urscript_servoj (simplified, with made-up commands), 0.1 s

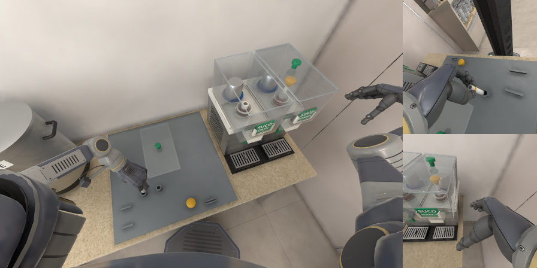R joints 38 68 33 36 16 -99 -43, 561 -496 356, -4 50 -87, 100 8 0, 96, tips 15 -12 123, 21 106 124, 4 106 125, -13 107 122, -28 104 102. L joints 84 62 -123 88 97 -67 -105, 278 280 112, -3 5 -100, 32 95 4, 8, tips 15 -34 124, 25 -55 125, 7 -57 125, -10 -41 57, -22 -42 52. Torso joints 758. Base. Head 6 57. Camera 103 7 820, 54 5 -84, 10 -100 0
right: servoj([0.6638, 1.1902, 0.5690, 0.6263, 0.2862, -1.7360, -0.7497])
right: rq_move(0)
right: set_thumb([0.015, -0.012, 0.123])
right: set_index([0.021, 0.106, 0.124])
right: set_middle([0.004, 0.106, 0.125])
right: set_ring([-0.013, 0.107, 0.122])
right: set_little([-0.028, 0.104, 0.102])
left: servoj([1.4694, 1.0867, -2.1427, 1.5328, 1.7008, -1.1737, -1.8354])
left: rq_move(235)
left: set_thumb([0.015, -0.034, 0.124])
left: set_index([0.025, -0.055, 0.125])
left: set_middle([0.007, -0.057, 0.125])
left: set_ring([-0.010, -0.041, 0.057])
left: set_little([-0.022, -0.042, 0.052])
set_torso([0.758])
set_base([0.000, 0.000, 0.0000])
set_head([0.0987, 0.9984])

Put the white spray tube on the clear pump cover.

right: servoj([0.6640, 1.1902, 0.5689, 0.6254, 0.2862, -1.7352, -0.7502])
left: servoj([1.4826, 1.1451, -2.0848, 1.6614, 1.7232, -1.1611, -1.6445])
left: rq_move(255)
left: set_thumb([0.017, -0.046, 0.120])
left: set_index([0.023, -0.047, 0.123])
left: set_middle([0.006, -0.052, 0.122])
left: set_ring([-0.011, -0.042, 0.057])
left: set_little([-0.021, -0.042, 0.052])
set_base([0.000, 0.000, 0.0003])
